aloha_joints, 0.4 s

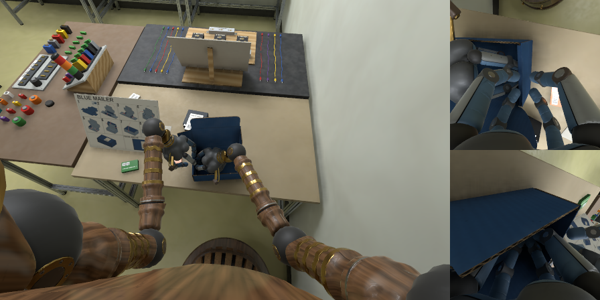R joints -32 12 1 69 39 -60 -41, 556 222 24, 6 67 -74, 51 62 60, 0, tips 0 -8 179, 8 1 179, -1 10 180, -9 0 180. L joints -22 0 36 102 20 -102 -42, 542 262 97, 7 -33 -94, -84 49 -23, 35, tips 0 27 179, 28 0 179, 0 -28 180, -27 0 179. Torso joints 571. Base. Camera 100 12 1019, 49 8 -87, 16 -99 0
[-0.381, 0.000, 0.634, 1.772, 0.352, -1.772, -0.737, 0.18, 0.000, 0.027, 0.179, 0.028, 0.000, 0.179, 0.000, -0.028, 0.180, -0.027, 0.000, 0.179, -0.552, 0.206, 0.018, 1.209, 0.679, -1.046, -0.716, 0.00, 0.000, -0.008, 0.179, 0.008, 0.001, 0.179, -0.001, 0.010, 0.180, -0.009, 0.000, 0.180, 0.571, 0.000, 0.000, 0.000]

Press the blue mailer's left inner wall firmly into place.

[-0.377, 0.002, 0.637, 1.782, 0.351, -1.786, -0.738, 0.17, 0.000, 0.026, 0.179, 0.028, 0.000, 0.179, 0.000, -0.027, 0.179, -0.027, 0.000, 0.179, -0.555, 0.209, 0.016, 1.196, 0.674, -1.038, -0.716, 0.00, 0.000, 0.025, 0.154, -0.038, 0.000, 0.138, 0.000, -0.040, 0.137, 0.039, 0.000, 0.137, 0.571, 0.000, 0.000, 0.000]
